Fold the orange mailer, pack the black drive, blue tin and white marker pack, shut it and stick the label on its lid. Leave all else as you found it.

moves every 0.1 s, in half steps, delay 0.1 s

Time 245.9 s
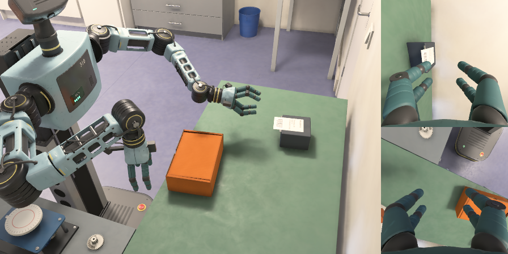C542 R447689410500600501496499600076t518454631i519546631m481546631r481454631e382651378 L547706508597517481517402496048t519532631i519468631m481468631r481532631e457671582

B506520479
hold
hold
hold
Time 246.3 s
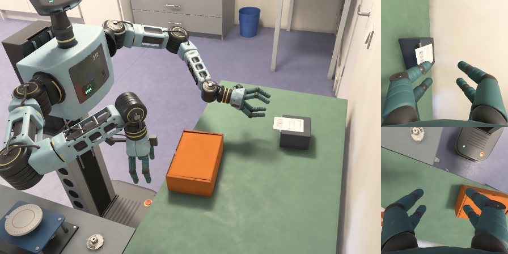C542 R448689415500600499503501600076t518454631i519546631m481546631r481454631e378651385 L553707506595518474517402495048t519532631i519468631m481468631r481532631e467671583

hold
hold
hold
hold
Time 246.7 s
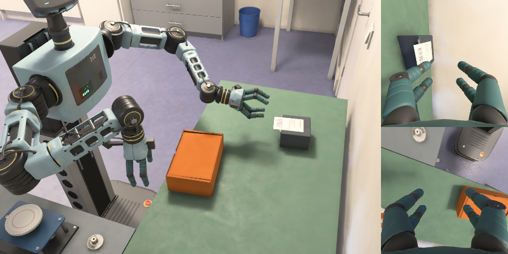C542 R447689413500600500503500600076t518454631i519546631m481546631r481454631e378651384 L552707505595518474517402495048t519532631i519468631m481468631r481532631e467671583

hold
L502540502t500495500i500505500m500505500r500495500
L507580507
L515604506498498500500t500495500i500505500m500505500r500495500
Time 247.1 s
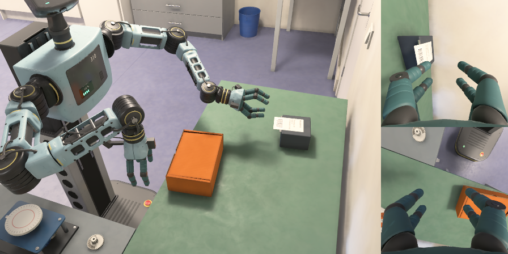C542 R447689413500600500503500600076t518454631i519546631m481546631r481454631e378651384 L553708505595518474517402495047t519531631i519468631m481468631r481532631e467671583

L522596502t500494500i500505500m500506500r500495500
L533574495t500494500i500505500m500506500r500495500
L541552492t500494500i500505500m500506500r500495500
L547534489t500494500i500506500m500506500r500495500
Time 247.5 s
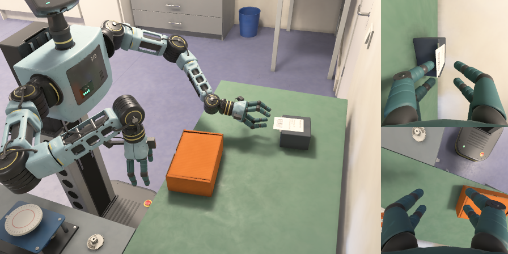C542 R447689413500600500503500600076t518454631i519546631m481546631r481454631e378651384 L556723505595517475517401496034t519524631i519474631m481475631r481525631e466679576

L547520489t500494500i500506500m500506500r500495500
L537510492t500494500i500505500m500506500r500495500
L525504495t500494500i500506500m500506500r500495500
L512500497t500494500i500505500m500506500r500495500
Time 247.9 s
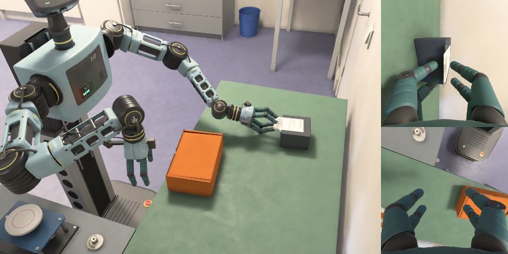C542 R447689413500600500503500600076t518454631i519546631m481546631r481454631e378651384 L564728503595517475517401496020t519517631i519480631m481482631r481520631e466681567

L506498501t500494500i500505500m500506500r500495500
Lt500494500i500506500m500506500r500495500
Lt500494500i500505500m500506500r500495500
Lt500495500i500506500m500506500r500495500
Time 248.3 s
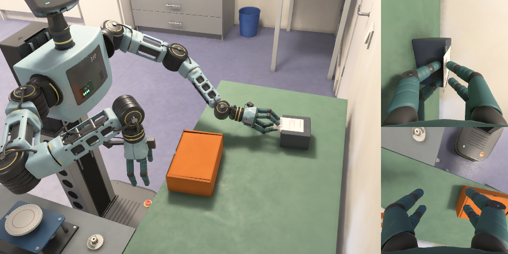C542 R447689413500600500503500600076t518454631i519546631m481546631r481454631e378651384 L566728502595517475517401496009t519510631i519485631m481488631r481515631e466682565

Lt500499500i500506500m500506500r500495500
Lt500500499i500506500r500495500
Li500505500r500495500
L500490500t500494498i500504498m500505498r500495498
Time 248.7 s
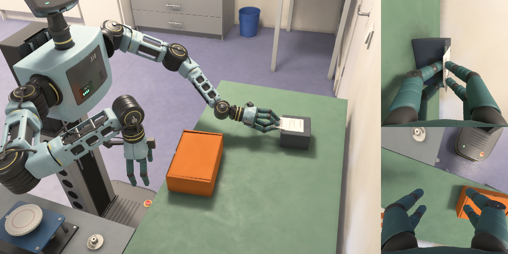C542 R447689413500600500503500600076t518454631i519546631m481546631r481454631e378651384 L566728502595517475517402496000t519508632i519492631m481494632r481510632e466682565

L500480500t500487495i500512493m500514492r500487493
L500468502t500482492i500520488m500522487r500480488
L498460502t500483491i500523486m500524485r500478487
L494448501r500479488
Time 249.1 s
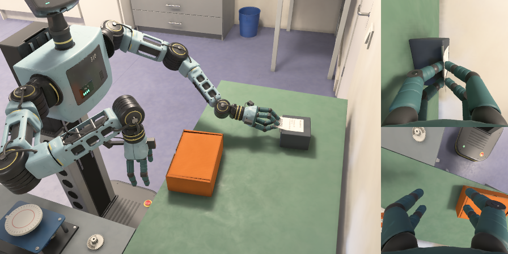C542 R447689413500600500503500600076t518454631i519546631m481546631r481454631e378651384 L566726502595517475517402496000t519505631i519494631m481495631r481507631e467681566

L492436503
L492424503t500485492e513460532
L492418503
L494436503
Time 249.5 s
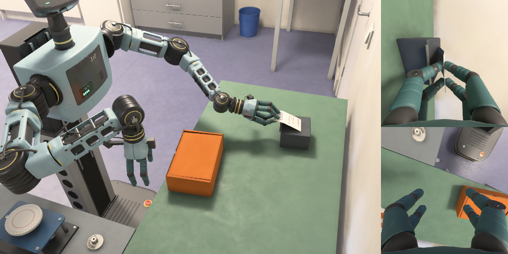C542 R447689413500600500503500600076t518454631i519546631m481546631r481454631e378651384 L565717503595517475517402496000t519505631i519494631m481496631r481507630e468676571

hold
hold
hold
hold
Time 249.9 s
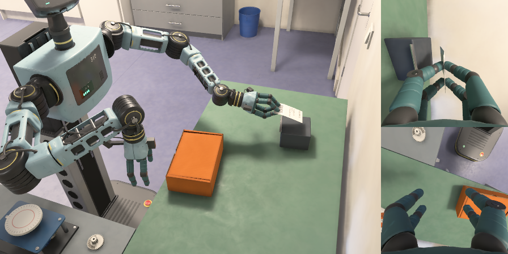C542 R447689413500600500503500600076t518454631i519546631m481546631r481454631e378652384 L565709503595517475517402496000t519505631i519494631m481496631r481507630e469672574

hold
hold
L498498502
L500498504
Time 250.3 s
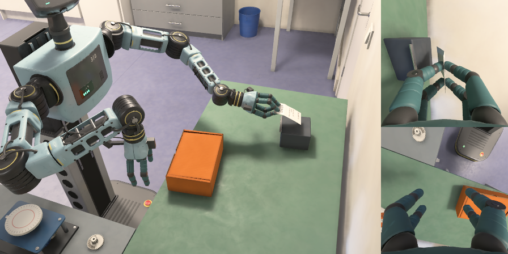C542 R447689413500600500503500600076t518454631i519546631m481546631r481454631e378652384 L565709503595517475517402496000t519505631i519494631m481496631r481507630e469672574

hold
hold
hold
hold
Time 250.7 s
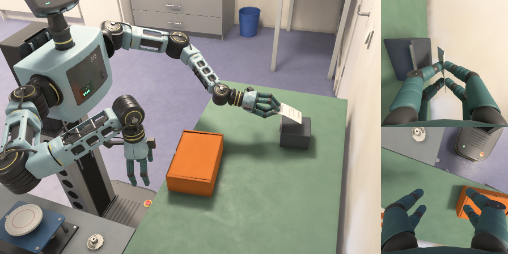C542 R447689413500600500503500600076t518454631i519546631m481546631r481454631e378652384 L565709503595517475517402496000t519505631i519494631m481496631r481507630e469672574

R531500531500502500500t500512500i500488500m500488500r500512500 L442498480
R562500561500504500500 L386498460
R586500584500506500500t500512500i500488500m500488500r500512500 L343500443
R593502590500508500500t500512500i500488500m500488500r500512500 L333500440
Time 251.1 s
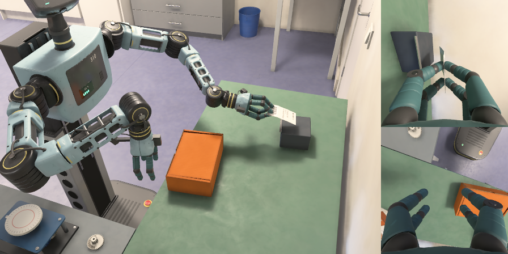C542 R452689418499600500504500600057t518464631i519537631m481537631r481463631e383652386 L555709499595517475517402496000t519505631i519494631m481496631r481507630e469672576

R591504590500508498500t500512500i500488500m500488500r500512500 L336500438
R587506588500508498500t500503499i500495499m500495499r500505499 L339498441
R581508585t500512497i500481495m500481495r500519495e590492566 L347500442e498524466
R578508581498506498500t500503499i500495499m500495499r500505499 L353498444
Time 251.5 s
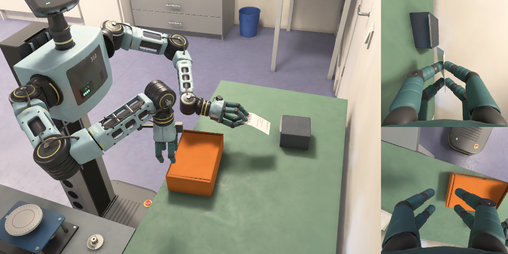C542 R467690432499600500508500600037t518474631i519527631m481527631r481474631e400652394 L529709490595518475517402496000t519505631i519494631m481496631r481507630e467676577

R572510576498508496500t500513497i500481495m500482495r500518495 L363500447
R569512572498508496500t500497502i500503502m500503502r500497502 L369500448
R563514567500508496500i500505502m500505502r500495502 L377502451
R558514564500508498500t500494502r500491503 L382502451
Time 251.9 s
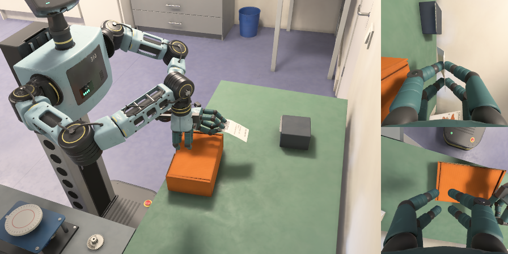C542 R479692443499600500512500599018t518481630i519515629m481516629r481485629e413651405 L508709482595517475517402496000t519505631i519494631m481496631r481507630e467680570

R552516558500508498500 L390502454
R549518553500508498500 L398502457
R543520549500506496500 L406504460
R538522544500506496500 L412508460
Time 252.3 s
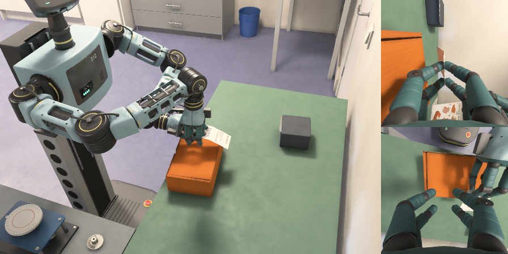C542 R487694451499600500516500599029t518477631i519522631m481522631r481478631e421651416 L493710475595517475517402496000t519505631i519494631m481496631r481507630e464686560

R532524540500508498500 L418520461
R529526533500508498500 L425532464
R523526529500508498500 L442540474501500506500
R518528522500508498500 L461540484503500512500
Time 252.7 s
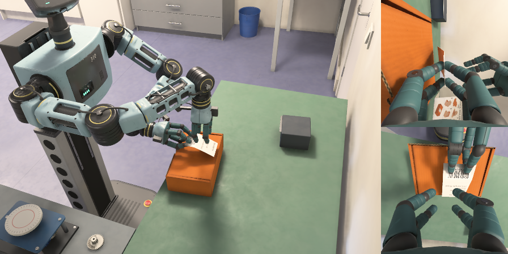C542 R493699458499600500520500598029t518477631i519522631m481523631r481477631e425652424 L479713468595517475517402496000t519505631i519494631m481496631r481507630e460691551

R512530517 L477534493506500523500
R507534513500506498500 L486526499507500529500
R501548508 L494516499509500533500
R495562506 L496508500508500535500
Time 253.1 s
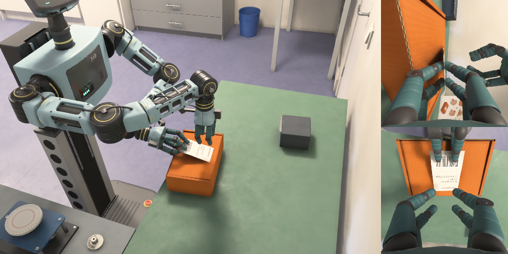C542 R495703461499600500523500597029t518477631i519522631m481523631r481477631e427654428 L475718467593527476526404494000t519505631i519494631m481496631r481507630e457694548

R492580503e498534500 L498502500507502529500
R490588503e494534497 L498500500506500521500
R490580503e494532499 L498498502503500512500t500486493i500523486
R492564501
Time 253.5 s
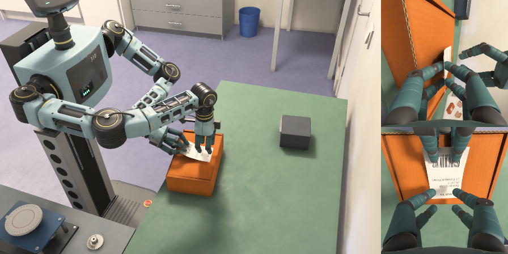C542 R495716461500600500524500597029t518477631i519522631m481523631r481477631e426659428 L475720467587544477542410489000t519505631i519494631m481496631r481507630e457694549

R494544501
R496532500
hold
hold
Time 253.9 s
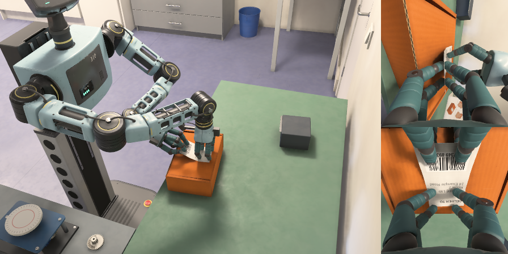C542 R494723462500600500524500597029t518477630i519523631m481523631r481477631e425663428 L475720467586545478544411489000t519505631i519494631m481496631r481506630e457694549

hold
Rt500499501 Lt500489495i500518490m500518490r500484492
Lt500496498i500506497m500506497r500494497
Ri500501501r500499501 Lt500501500i500499500m500499500r500501500
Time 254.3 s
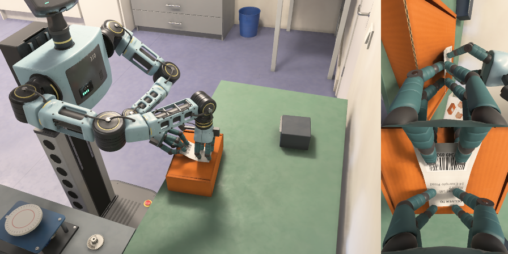C542 R494723462500600500524500597029t518477630i519523631m481523631r481478631e426663428 L474720467586545478544411489000t519505631i519494631m481496631r481507631e457694549

Rt501499501 Lt500503500i500497500m500497500r500503500
Rr500498501 Lt500505500i500495500m500495500r500505500
Rm500501501 Lt500518499i500483499m500482499r500517500
R498512500500502500500 Lt500523499i500477499m500472498r500522500
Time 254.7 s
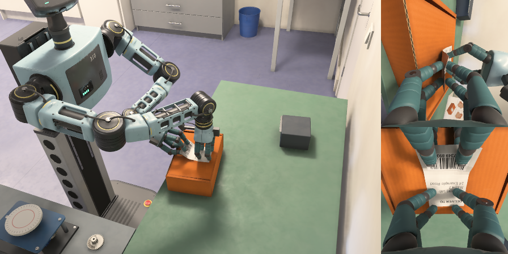C542 R494723462500600500524500597029t519477631i519523631m481522631r481477631e426663428 L475720467586545478544411489004t519509631i519490631m481490632r481510631e457694549

Lt500518500i500482500m500473497r500517500
R498512500t500499501m500502501 Li500485501m500476497
R498512500500500500500t500499501 Li500487501m500479497
Li500488501m500480498
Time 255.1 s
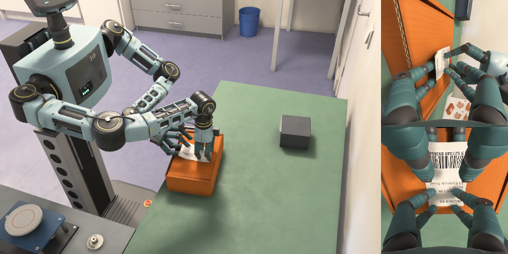C542 R494723462500600500525500597029t519477631i519522631m481522631r481477631e426663428 L475718467586545478544411490039t519530631i519475630m481475629r481529631e457693549

Rm500503501 Li500488501m500480499r500501500
Lm500480500
Ri500502500 L488514501i500489501m500480500
Rm500504501 L479514504m500480500
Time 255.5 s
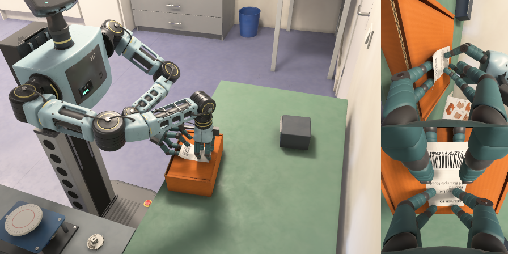C542 R494723462500600500525500597029t519477632i519522631m481522631r481477631e426663429 L475718467586546478545411490042t519530631i519472631m481472629r481530631e457693549

Rt499499500i500502500 L463512508i500489500m500480500
L446512512m500480501
Ri500500501m500505501 L440510514i500488500e491510491
Ri500499500 L446508514m500479501
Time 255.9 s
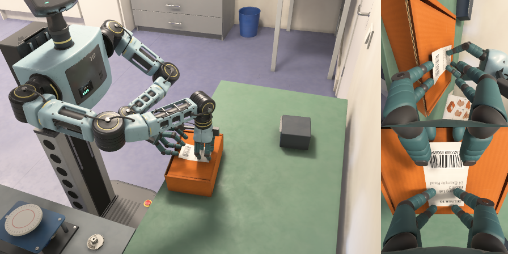C542 R494723462501600499525500597031t519477631i519524631m481522631r481477631e425663428 L471718468586546478545411490042t519530631i519472631m481471629r481530631e457694549

Rt500499500 L464504520502500504500i500487501
L483498530501498512500m500479501
L506488557500496518500i500490501m500491501
Ri500498500m500505502 L523476583497494524500i500504500m500510501
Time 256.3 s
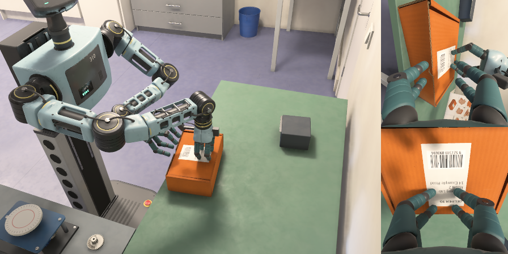C542 R494723462501600500525500597031t518477631i519524631m481522631r481477631e425663428 L465718472585548478547413490053t519530631i519461631m481454631r481530631e456695549

Rr500498502 L535470608497494526500i500509500m500516501
R498508500 L541466623497492528500m500514500
R498492500m500506502 L549460628497488532500
R496476500t500501500 L555454627496484538500
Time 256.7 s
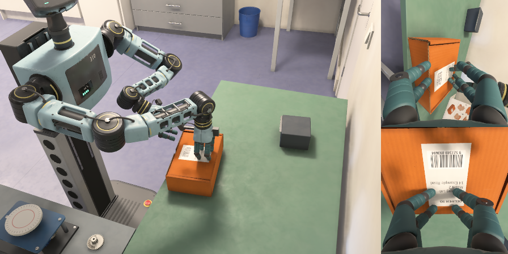C542 R494723462501600500525500597030t518476631i519523631m481522631r481478631e425663428 L470714488577560479560420493046t519530631i519468631m481467631r481530631e459693565

R481474504 L563446625495480544500
R465480508i500501500m500500499r500500499 L571438628495478546500
R463506508m500497499 L583428631495476548500
R476528503m500496499r500501499 L589424630493476546500
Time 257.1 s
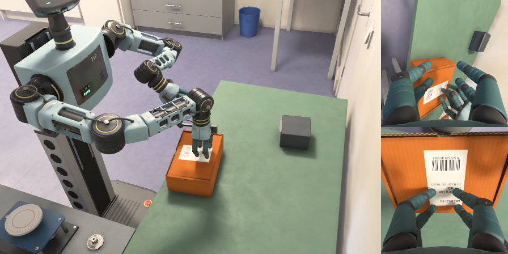C542 R492720462501600500525500597029t518477631i519523631m481527632r481476632e425662426 L480707508563577485578437501045t519530631i519469631m481470631r481530631e459685587

R488530501m500497499 L579430611494480538500
R496518500 L560446583495486528500
R496492500 L535466548496492516500
R492476499m500499500
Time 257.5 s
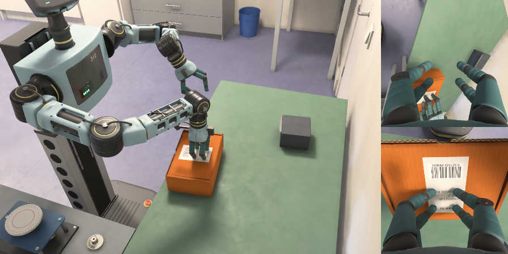C542 R490723463501600500525500597030t518477631i519523631m481524631r481476631e423664424 L491698524548587488588453511045t519530631i519469631m481470631r481530631e455672603

R471472505r500501500 L505492507
R451482511
R451506511e485504472
R467528507
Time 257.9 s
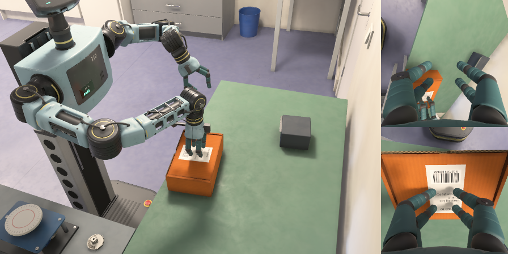C542 R487720464500600500525500597030t518477631i519523631m481523631r481477631e422663421 L494696527545588488589456513045t519530631i519469631m481470631r481530631e454670605

R484530502
R494518499
R496492500
R494474499
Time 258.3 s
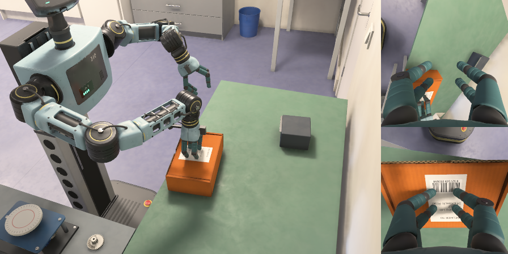C542 R483723465500600500525500597030t518477631i519523631m481523631r481477631e421665419 L493696527546588488589456513045t519530631i519469631m481470631r481530631e454670605

R479472504
R465482506
R465508506
R477528504
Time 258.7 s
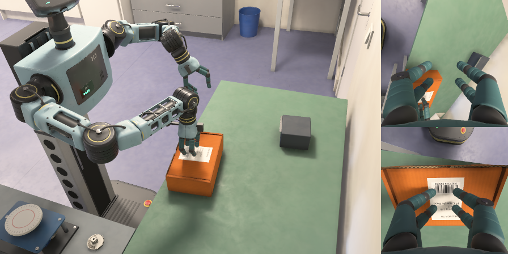C542 R480720465500600500525500597030t518477631i519523631m481523631r481477631e420664418 L494696527546588488589456513045t519530631i519469631m481470631r481530631e454670605

R490530501
R496518500
R496492500
R496472500
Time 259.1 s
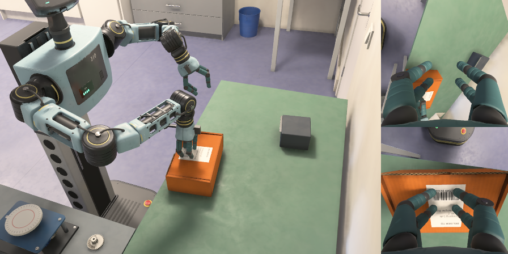C542 R478723466500600500525500597030t518477631i519523631m481523631r481477631e419665417 L493696527546588488589456513045t519530631i519469631m481470631r481530631e454670605

R496450498500498498500
R495434491498496496500
R491430475497492490500
R483430450496490485500e473466451
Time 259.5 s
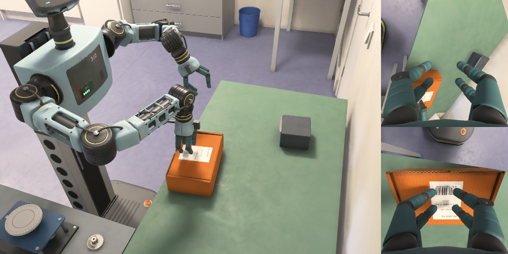C542 R478716465502600499524500597030t518477631i519523631m481523631r481477631e419663416 L494696527546588488589456513045t519530631i519469631m481470631r481530631e454670605

R475434415494488481500e452462426
R466436384492486481500
R458440349492486481500
R451440322492486481500
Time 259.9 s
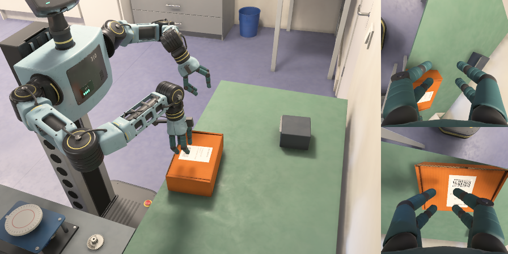C542 R475706452512599496517501599030t518477631i519523631m481523631r481477631e412658405 L494696527545588488589456513045t519530631i519469631m481470631r481530631e454670605

R442444293492486481500
R438446284492486481500
R451462334
R468478402
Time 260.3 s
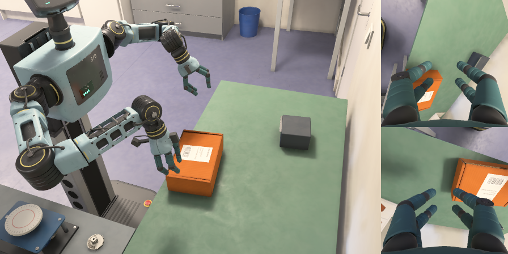C542 R467697421523597495510503599030t518477631i519523631m481523631r481477631e390655389 L493696527546588488589456513045t519530631i519469631m481470631r481530631e454670605

hold
hold
hold
hold
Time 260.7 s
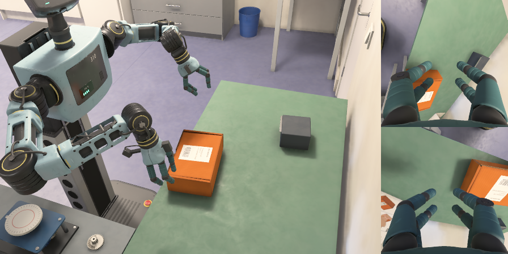C542 R464695413525597494508504600030t518477631i519523631m481523631r481477631e381654385 L494696527546588488589456513045t519530631i519469631m481470631r481530631e454670605

hold
hold
hold
hold
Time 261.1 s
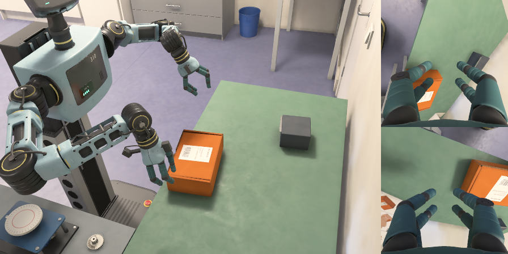C542 R464695412525597493508505600030t518477631i519523631m481523631r481477631e381654385 L493696527546588488589456513045t519530631i519469631m481470631r481530631e454670605

hold
hold
hold
hold
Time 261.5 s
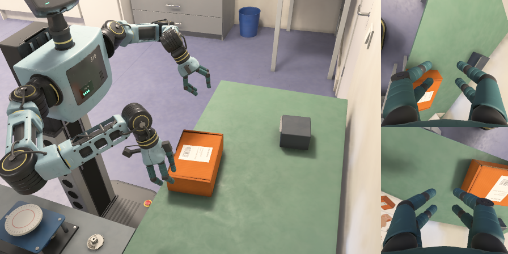C542 R464695412525597493508505600030t518477631i519523631m481523631r481477631e381654385 L493696527546588488589456513045t519530631i519469631m481470631r481530631e454670605

hold
hold
hold
hold
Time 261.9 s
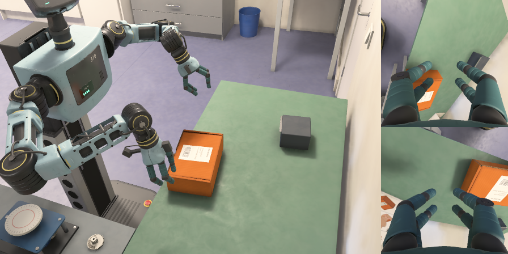C542 R464695412525597493508505600030t518477631i519523631m481523631r481477631e381654385 L493696527546588488589456513045t519530631i519469631m481470631r481530631e454670605

done
